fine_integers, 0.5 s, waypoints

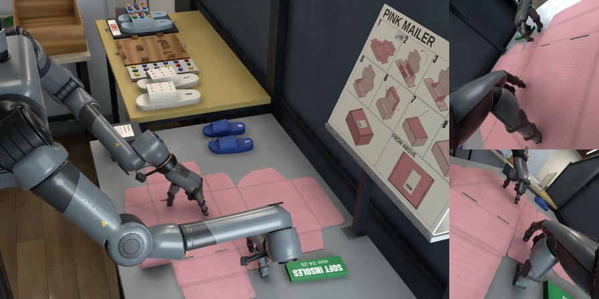R 585 -205 7, 2 17 -99, 12 98 17, 32, tips 17 13 110, 27 80 111, 6 44 75, -13 40 67. L 473 57 16, 8 7 -99, -82 56 -3, 69, tips 17 13 122, 29 -101 125, 6 -44 75, -13 -40 67. Base. Camera 154 -1181 1053, 27 79 -55, 95 -32 1
58542,-20467,737,1834,31153,2691,3228,1722,1300,11006,2691,7955,11141,560,4401,7497,-1308,3997,6659,47292,5710,1586,-14180,26847,275,6892,1698,1301,12152,2852,-10069,12499,560,-4413,7540,-1312,-4040,6658,0,0,0

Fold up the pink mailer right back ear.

58730,-18738,1642,1925,31142,2196,3282,1722,1227,11017,2654,7970,11144,560,4401,7506,-1312,3995,6668,47038,5979,317,-14311,26838,467,5363,2197,501,12351,2695,-8974,12715,560,-4412,7531,-1296,-3977,6669,0,0,-10
